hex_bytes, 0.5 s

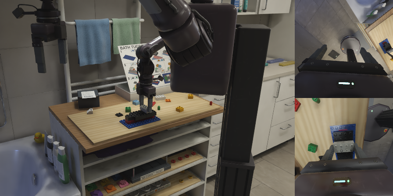R -2 536 1309, 0 100 0, 57 0 -82, 62. L -278 194 805, 0 100 0, 21 0 98, 110. Base. Camera 618, 0 35 94, 100 -1 0

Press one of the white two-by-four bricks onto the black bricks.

7E77FC8128008008008527FC8027FE800800800000800800800
